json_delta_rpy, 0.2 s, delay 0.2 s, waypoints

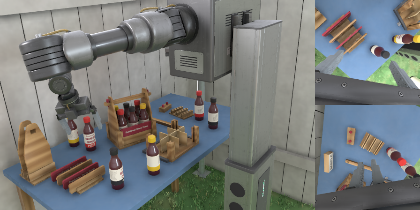R 501 -340 282, 0 0 -100, -84 -55 0, 18. L 335 430 263, 2 -30 -96, -80 -58 17, 110. Base. Camera -541 1003 741, 62 -69 -37, -76 -65 -5

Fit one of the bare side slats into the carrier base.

{"right": {"position": {"x": 0.1, "y": -0.4, "z": 0.9}}, "left": {"position": {"x": 14.3, "y": -16.7, "z": -20.0}, "rotation": {"roll": 7.2, "pitch": -1.7, "yaw": -19.8}}, "base": {"forward": 0.0, "left": 0.0, "turn_left": -0.1}}
